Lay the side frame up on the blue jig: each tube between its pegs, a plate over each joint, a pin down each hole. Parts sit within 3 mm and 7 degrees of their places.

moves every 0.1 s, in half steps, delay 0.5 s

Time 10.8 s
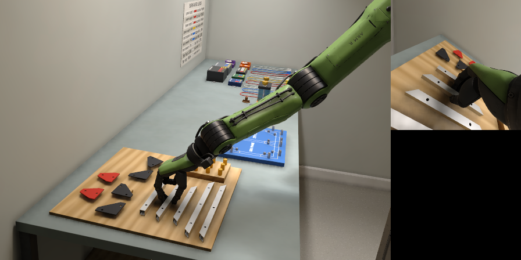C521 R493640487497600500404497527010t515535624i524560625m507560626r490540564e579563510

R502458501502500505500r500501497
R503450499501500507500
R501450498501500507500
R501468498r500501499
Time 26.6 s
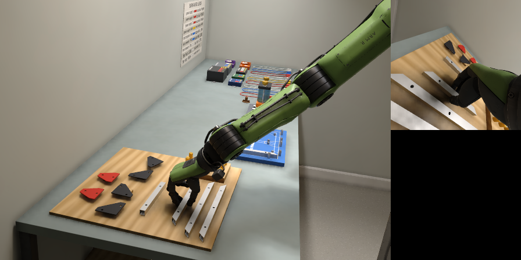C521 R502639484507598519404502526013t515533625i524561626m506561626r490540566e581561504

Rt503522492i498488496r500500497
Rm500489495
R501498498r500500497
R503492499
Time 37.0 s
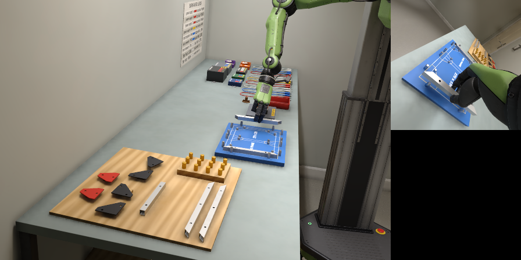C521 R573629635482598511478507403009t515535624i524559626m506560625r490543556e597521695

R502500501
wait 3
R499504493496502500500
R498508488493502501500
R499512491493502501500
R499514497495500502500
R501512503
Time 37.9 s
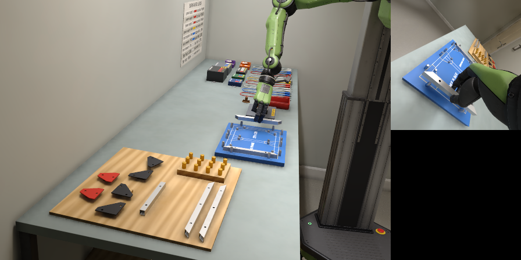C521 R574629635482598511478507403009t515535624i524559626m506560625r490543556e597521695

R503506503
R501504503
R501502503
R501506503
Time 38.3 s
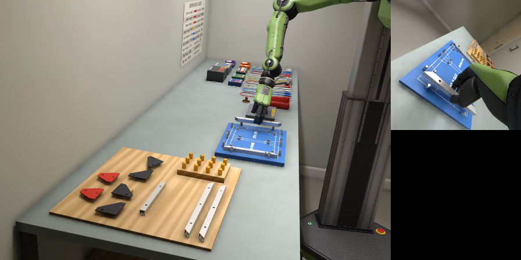C521 R573631633482598507477503403009t515535624i524559626m506560625r490543556e599525697

R501510503497502501500
R501516503
R501518503495500502500
R499516502t503521492
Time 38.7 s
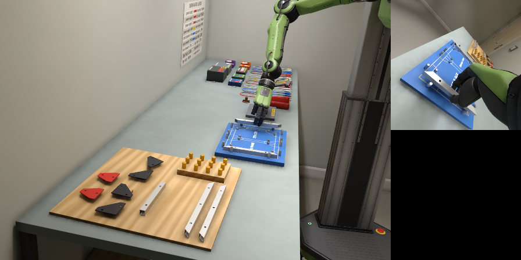C521 R573633634481598506477502403009t515535624i524560626m506560625r490543556e601528698

R499512502
hold
R502502501500500500500
hold
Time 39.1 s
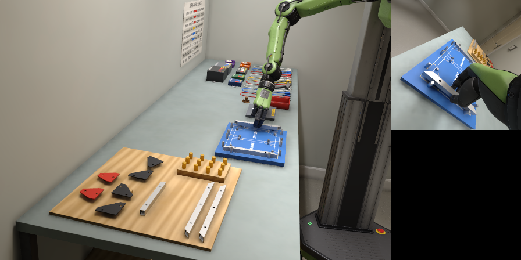C521 R574635634481598505476500403009t515536624i524560626m506560626r490543556e602531699

hold
hold
Rt501511497i499494498m500494498
Rt500501500i500500501m500499500
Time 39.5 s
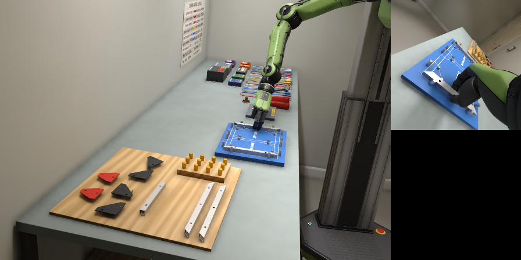C521 R573637634480598503477499403009t515535624i524560626m506560626r490543556e605534700

Rt500499500i500502500m500502500
Rt500498500i500503500m500503500
Rt500497499i500504499m500504499
Rt500497500m500503500
Ri500503500m500501500
hold
R500492500
R498482499503500499500
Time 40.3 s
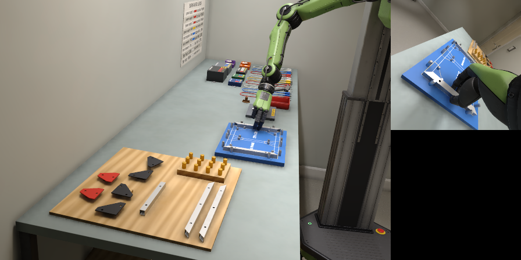C521 R574637634480598503477499403014t514533625i524562626m506562626r490543556e605534700

R499474497505502498500r500499503
R501468498508502497500i500499500r500499505
R501464498510502498500r500499505
R501464498512502498500r500499505
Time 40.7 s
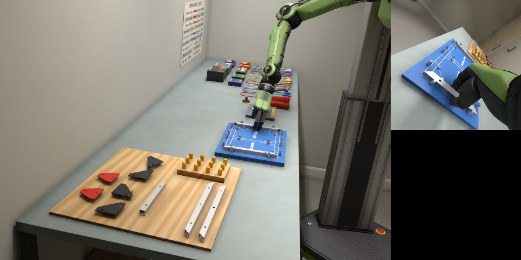C521 R573637634480598503477499403019t514530625i523565626m506564626r490543556e605534700

R501472498510502498500r500499505
Rr500499504
hold
Rr500499501
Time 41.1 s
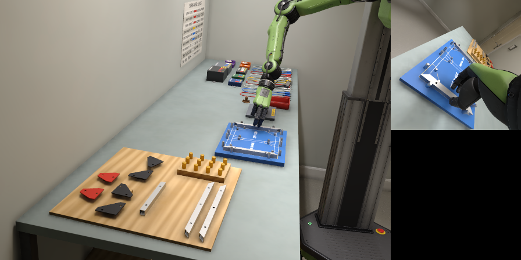C521 R573632634482598507476502403020t514530625i523565626m506564625r490542558e600527698

hold
hold
hold
B503500499
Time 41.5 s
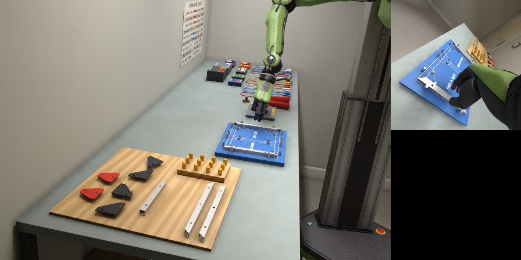C521 R573627634483598513475509404019t514530625i523564626m506564625r490541565e595518692

B509500498
B517500497
B525500496
B532500494
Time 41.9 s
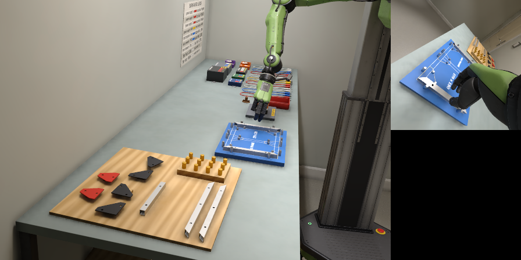C521 R573627634483598513475509404019t514530625i523564626m506564625r490540566e595518692

B539500493
B545500492
B551500491
B556499489
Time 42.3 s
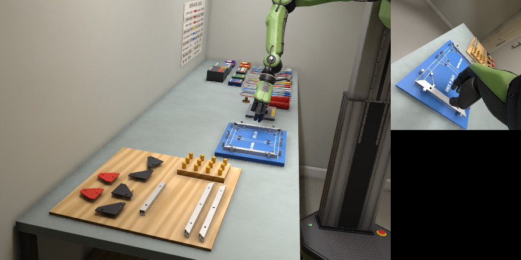C521 R573627631483598513474508404019t514530625i523564626m506564625r490540566e595518690

B560499488
R501500498 B564499489
B568499490
B572499489
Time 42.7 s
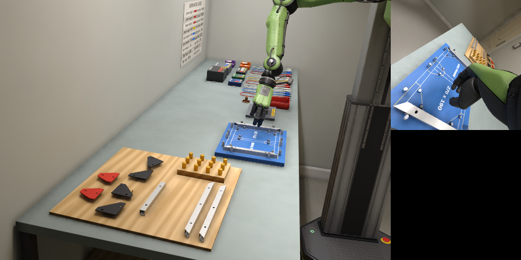C521 R570627616484598513473509404019t514530625i523564626m506564625r490540566e593518676

B574499488
B575499488
B575499487
B576499487
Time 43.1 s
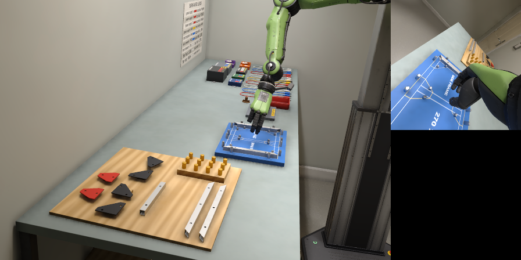C521 R565627596484598514469509405019t514530625i523564626m506564625r490540566e590518656

B575499487
B573499488
B570499489
B568499489
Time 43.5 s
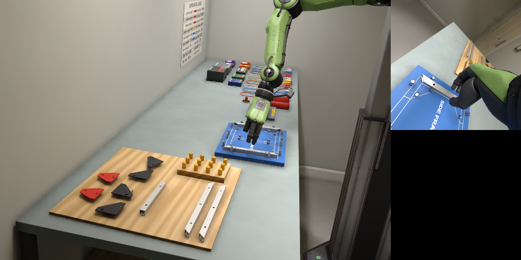C521 R558627570485598515466509406019t514530625i523564626m506564625r490540566e586518630

B565499489
B561499490
B555500491
B549500493
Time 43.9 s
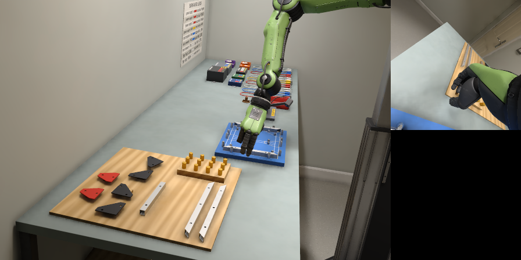C521 R551627546485598515463509408019t514530625i523564626m506564625r490540566e580517604

B544500492
B538500492
B531500494
B524500496
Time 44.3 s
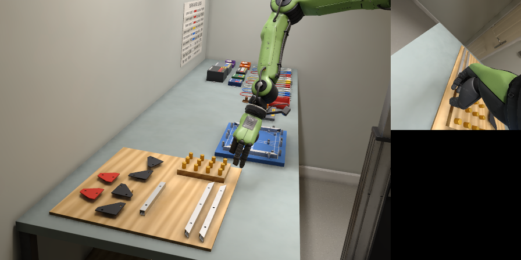C521 R543627525486598516460509409019t514530625i523564626m506564625r490540566e575517582

B517500497
B509500498
B503500495
B500500484
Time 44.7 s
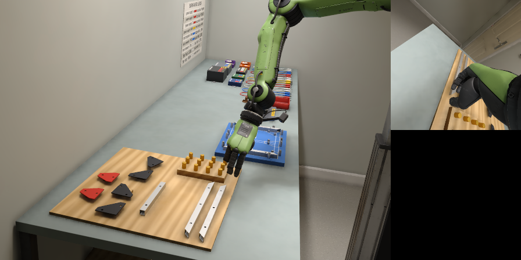C521 R538627511486598516458509410019t514530625i523564626m506564625r490540566e570517566

B500500471
R499500502 B500500467
R499500502 B500500478
R501500498
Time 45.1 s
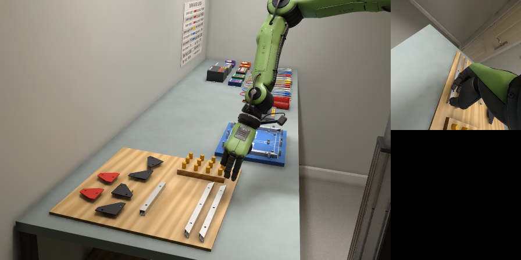C521 R536627506486598516457509410019t514530625i523564626m506564625r490540566e568517559

R502498496
hold
hold
hold
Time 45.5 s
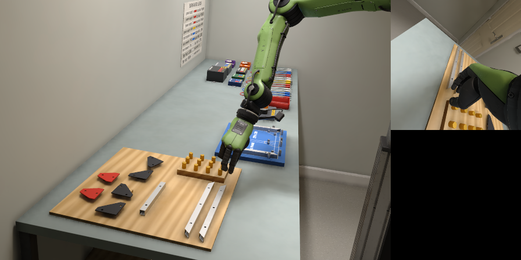C521 R535627518487598517451509414019t514530625i523564626m506564625r490540566e571517567

R500500500
R497498492497506501500
R494496482496514505500
R490498476492522508500
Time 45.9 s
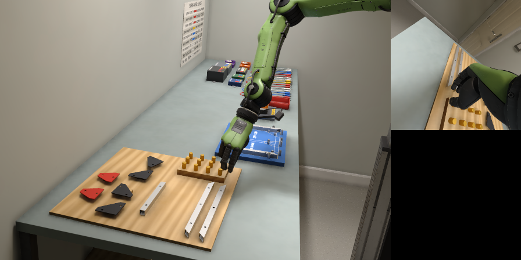C521 R535627518488598517450509414019t514530625i523564626m506564625r490540566e571517569

R490500472490526509500
R487500469490530509500
R487500464489534511500
R484500461490536509500
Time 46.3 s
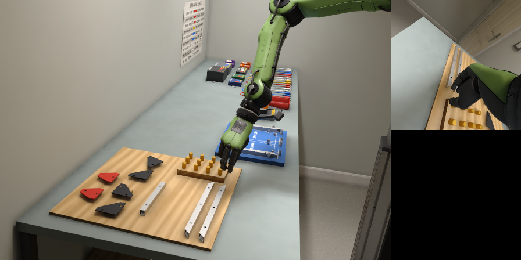C521 R535627517487598516448507415019t514530625i523564626m506564625r490540566e572518569

R484500461490536509500
R482498460492536508500
R481498457493536506500
R479498457492536503500
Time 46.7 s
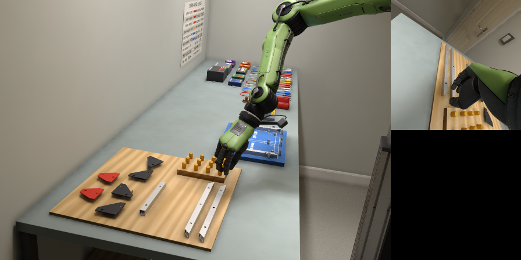C521 R532626511484598513432499427019t514530625i523564626m506564625r490540566e575525570

R479498457493538501500
R477496456494538500500
R476494458492536499500
R474494459493536497500
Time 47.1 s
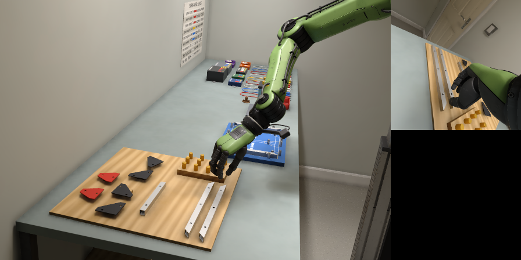C521 R529626503482598511415491447019t514530625i523564626m506564625r490540566e581538568

R474496459493536497500
R473498461492536494500
R471500466490536494500
R468510474490536494500
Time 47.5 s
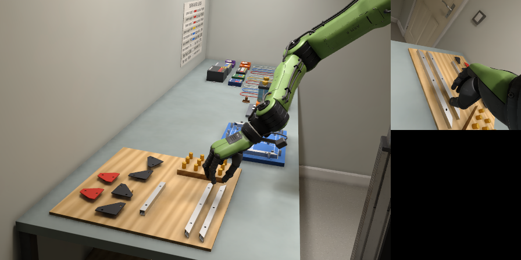C521 R525626494484598511405488473019t514530625i523564626m506564625r490540566e585551559

R469518481490534494500
R477524488492528494500
R483524493493520495500
R492518499495512496500
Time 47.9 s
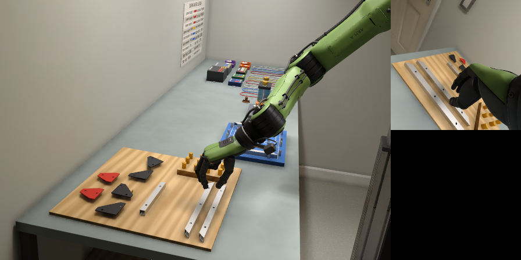C521 R519626485490599508400490499019t514530625i523564626m506564625r490540566e586558545

R495510502496508498500
R497504501
hold
hold
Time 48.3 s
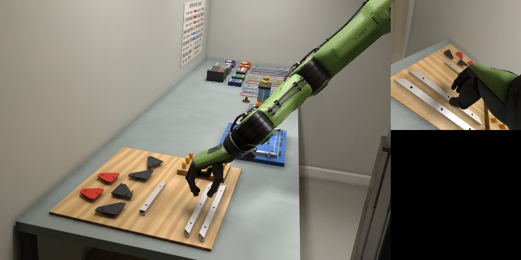C521 R514630481497600503402496522019t514530625i523564626m506564625r490540566e586561531

hold
hold
R498512504501500498500
R497524507499500497500
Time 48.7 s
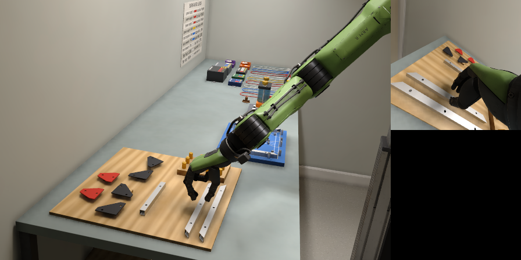C521 R513633481498600500404498527019t514530625i523564626m506564625r490540566e586561527

R498530506499500497500
R499526502499500497500
R500518500499500497500
R500512500
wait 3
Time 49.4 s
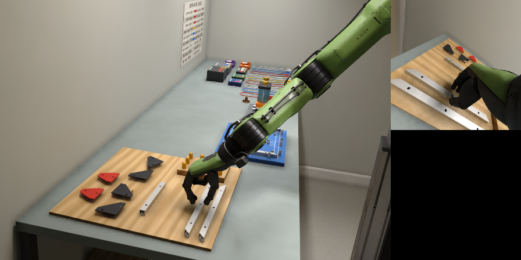C521 R513637482500600500404500527019t514530625i523564626m506564625r490540566e586562525

R500500500500500500500t501506500i500494500m500495500
hold
Rt501506500i500493500m500494500
Rt500503499i500497499m500499499
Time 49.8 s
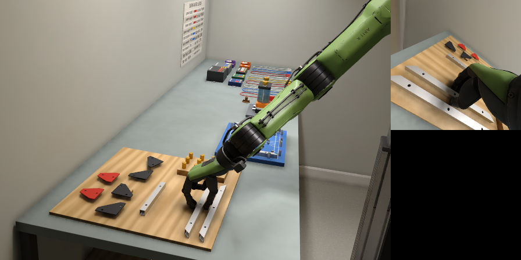C521 R513640482501600500404501527019t514530625i523564626m506564625r490540566e586562523

Rt501513495i499493497m500495497r500500499
Rt503524491i498489496m500491495r500500497
Rt504529487i497486494m499487494
Rt504528488r500500497
Ri497485494m499486494r500500497
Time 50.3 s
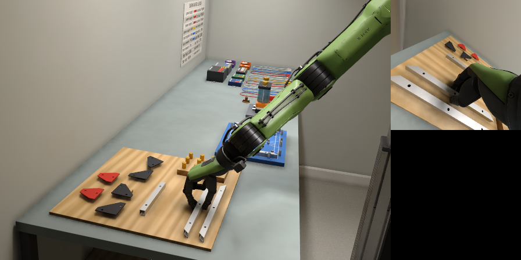C521 R513640482501600500404501527012t515533625i524560626m506560626r490540566e586562523

hold
R500494500m500487494r500500497
R501484498501500503500
R502472501500500504500r500501497
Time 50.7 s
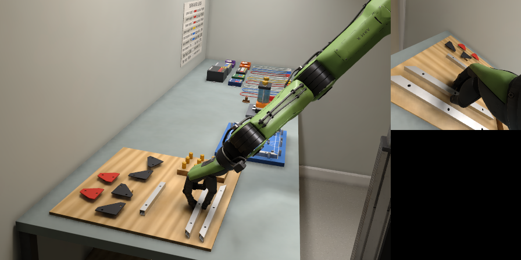C521 R513640482501600500404501527009t515535624i523559626m506560625r490540563e586562523

R502462501502500505500
R502454501502500505500
R503448497501500507500r500501499
R503458499502500505500
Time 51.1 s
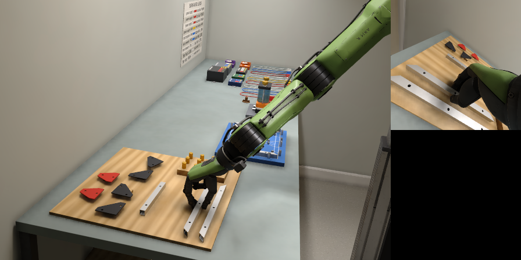C521 R513639482501600500404501527009t515535624i523559625m506560625r490540559e586562523

R500478500
Rt503527488r500501499
hold
R501500498
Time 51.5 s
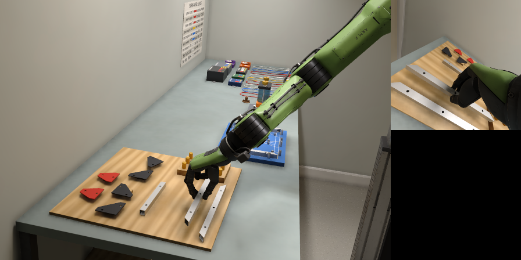C521 R513631482497600501404496527009t515535624i523559625m506560625r490541557e586561528

hold
hold
hold
R499500497
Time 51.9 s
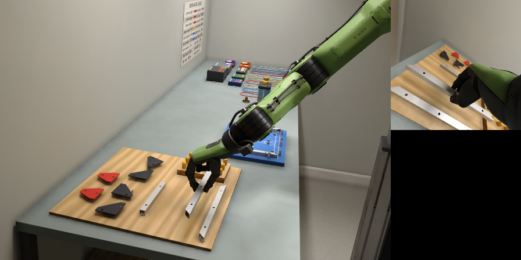C521 R513627482495600502404494527009t515535624i523559625m506560625r490542556e585560531

hold
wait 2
B500500498
B500500489
B500500472
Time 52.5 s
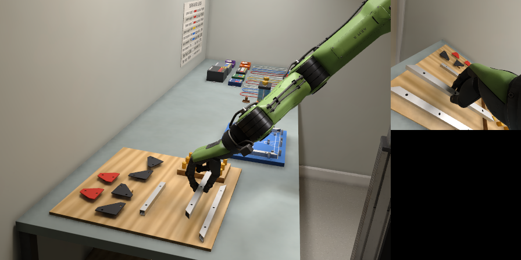C521 R513627482495600502404495527009t515535624i523559625m506560625r490543556e585560531

R500500504 B500500455
B500500448
B500500454
B500500471
B498500490
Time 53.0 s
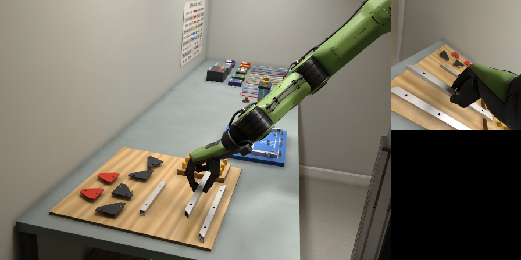C521 R512627483495600502404495527009t515535624i523559625m506560625r490543556e585560531

R500498494 B491500503
B481500507
B470500509
B460500510
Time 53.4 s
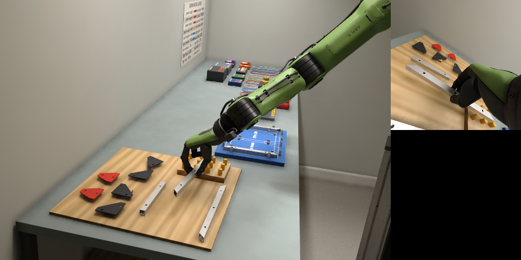C521 R508627507495600503408494540009t515535624i523559625m506560625r490543556e587560545

R504496506 B450499512
B443499514
B437499515
B433499515
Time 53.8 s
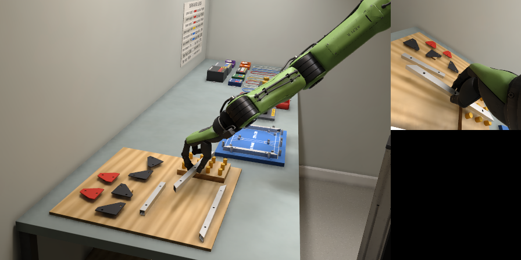C521 R510627511495600503409495541009t515535624i523559625m506560625r490543556e589560549

B430499517
B429499517
B430499517
B433499516
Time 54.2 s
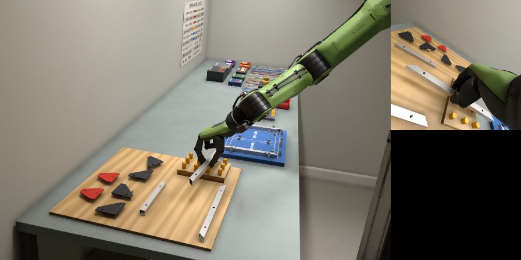C521 R520627523495600503408495538009t515535624i523559625m506560625r490543556e597560563

B437499515
B443499513
B451499512
B460499509
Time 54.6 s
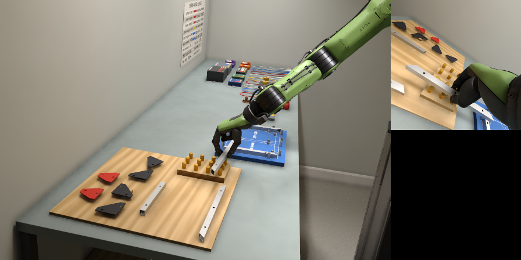C521 R534627540495600502406495533009t515535624i523559625m506560625r490543556e610560584

B470500506
B481500503
B491500502
hold
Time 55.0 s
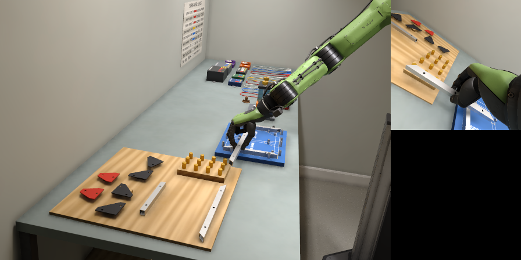C521 R547627557495600502404495529009t515535624i523559625m506560625r490543556e620560603

hold
hold
hold
hold
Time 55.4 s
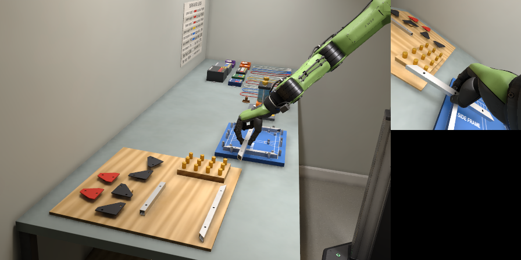C521 R553627566495600502404495527009t515535624i523559625m506560625r490543556e625560614

hold
hold
R515498506502500501500
R534494516
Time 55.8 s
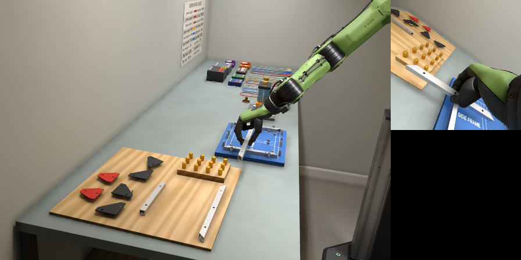C521 R553627565495600502404495527009t515535624i523559625m506560625r490543556e625560614

R552492530504498502500
R564492540504498502500
R572494550504498502500
R574496557501498503500
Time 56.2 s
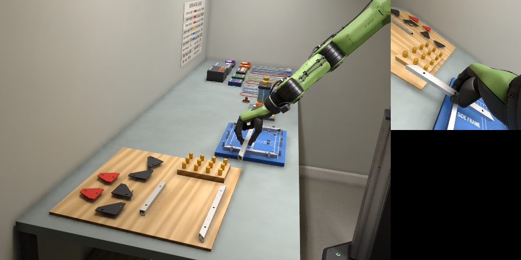C521 R553627565495600502404495527009t515535624i523559625m506560625r490543556e625560614

R573498563
R569500568500498500500t502527489m499486493
R566506571498498499500
R560512570497498497500
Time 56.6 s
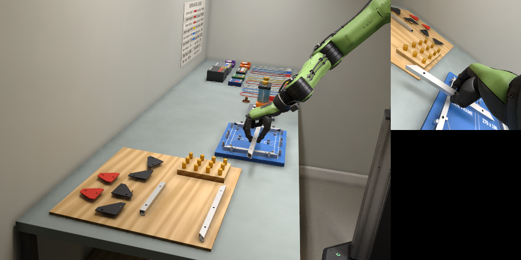C521 R562626571494600504404493526009t515535624i523559625m506560625r490543556e627560624

R543520559497498497500
R526524541498498495500
R514522523498500495500
R508516512
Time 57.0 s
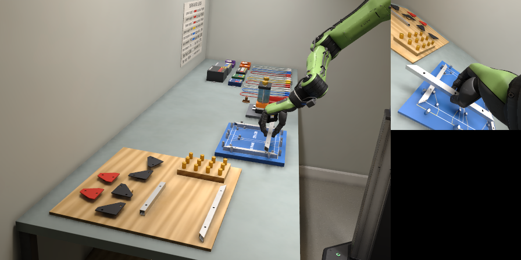C521 R577625584492600504403491525009t514535624i523559625m506560625r490543556e630554642

R504508506
hold
hold
hold
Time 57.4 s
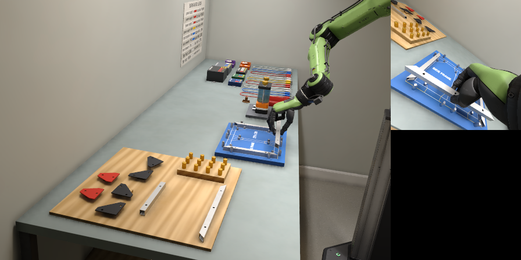C521 R586628596494600502403494523009t514535624i523559625m505559625r490543556e631547653

hold
hold
hold
R496502498500502500500
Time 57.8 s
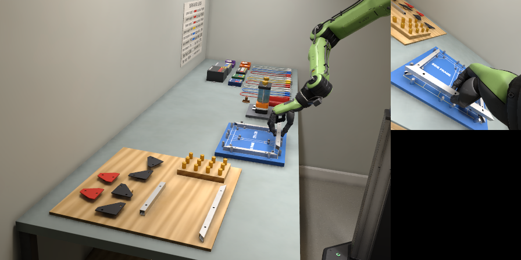C521 R587630598495600501403495524009t514535624i523559625m505559625r490543556e632547654

R493508497
R494512498498502499500
R498514499499502497500
R504510500
R507506499
R505502498
R503502499500500500500t504527488i499486495
